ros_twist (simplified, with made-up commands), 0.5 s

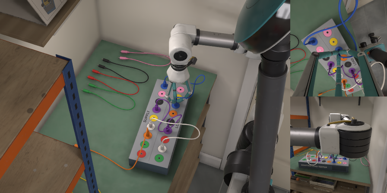R 399 -430 96, 0 0 -100, -59 81 0, 2, tips 0 -6 199, 7 4 199, -7 4 199. Base. Camera 89 586 1486, 24 -56 -79, -92 -39 -1

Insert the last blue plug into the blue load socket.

twist: {linear: {x: 0.027, y: 0.024, z: 0.142}, angular: {x: 0.00, y: 0.00, z: 0.00}}
gripper: {position: 0.029}
thumb: {thumb_x: 0.000, thumb_y: -0.043, thumb_z: 0.007}
index: {index_x: 0.049, index_y: 0.029, index_z: 0.010}
middle: {middle_x: -0.044, middle_y: 0.025, middle_z: 0.009}
cmd_vel: {linear: {x: 0.000, y: -0.001}, angular: {z: 0.000}}
